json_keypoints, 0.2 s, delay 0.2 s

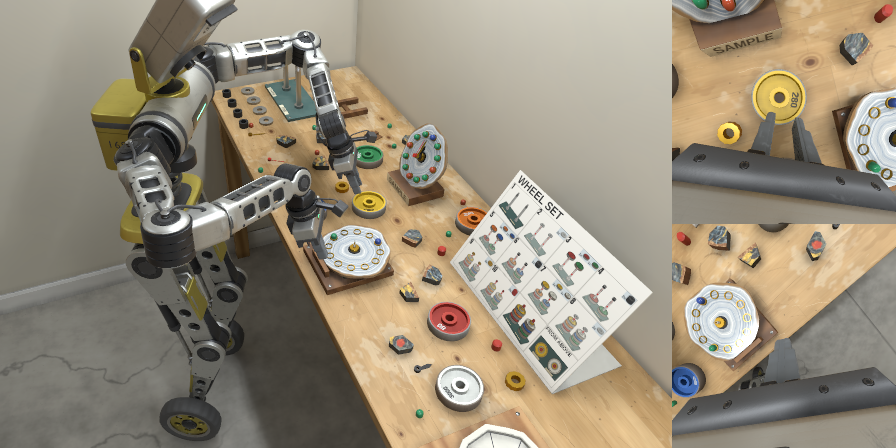R 435 -251 172, 30 0 -96, 1 -100 0, 0. L 490 113 87, 35 1 -93, 0 -100 -1, 25. Base. Camera 541 -1175 1088, -6 74 -66, 99 10 2
{"right": {"points": [399.3, -251.0, 287.1, 434.6, -240.6, 172.5, 434.8, -260.6, 172.4]}, "left": {"points": [447.4, 111.6, 199.4, 490.0, 90.3, 87.0, 490.0, 135.3, 87.5]}, "base": [0.0, 0.0, 0.000]}

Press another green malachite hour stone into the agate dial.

{"right": {"points": [399.4, -251.0, 287.4, 434.8, -240.6, 172.8, 434.9, -260.6, 172.8]}, "left": {"points": [468.1, 205.9, 190.5, 515.6, 188.1, 79.4, 512.6, 233.0, 80.0]}, "base": [0.1, 0.0, 0.000]}
